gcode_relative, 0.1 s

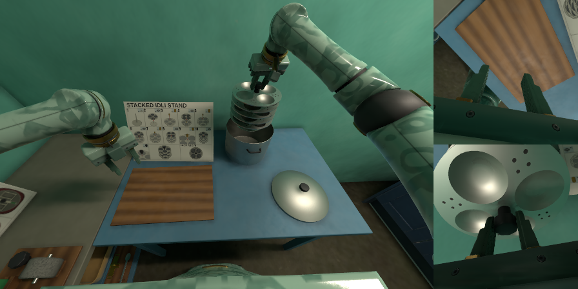R 662 -177 374, 41 6 -91, -11 99 1, 30. L 403 270 243, 0 0 -100, 67 -74 0, 50. Base. Head -2 47. Camera 130 -3 624, 68 -2 -73, -3 -100 0

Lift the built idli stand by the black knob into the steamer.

T1 G91 G1 X0.8 Y-0.2 Z-11.9 A-0.1 B0.4 C0.0 S0.4
